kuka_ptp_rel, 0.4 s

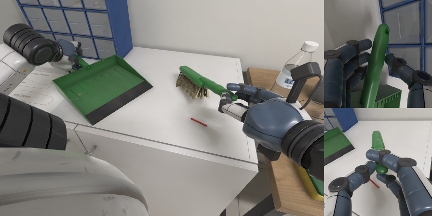R joints 148 12 69 117 -1 24 28, 574 228 905, 25 93 -28, 95 -29 -12, 16, tips 0 -12 145, 23 -8 141, 0 22 147, -23 3 148. L joints -20 30 -94 134 41 74 16, 320 728 839, 39 73 -56, 60 27 75, 21, tips 0 20 144, 23 -18 146, 0 -19 146, -23 -12 146. Torso joints 10. Camera 307 72 1129, 36 63 -69, 86 -50 0

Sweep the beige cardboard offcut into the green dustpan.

R: PTP_REL {A1 -0.47, A2 -0.23, A3 -1.10, A4 -0.33, A5 1.61, A6 4.83, A7 0.62}
R: GRIP(1.1)
R: SET_ring({ring_x 0.0, ring_y -0.6, ring_z -0.9})
L: PTP_REL {A1 0.01, A2 0.00, A3 -0.04, A4 -0.11, A5 0.00, A6 -0.07, A7 -0.05}
L: GRIP(6.8)
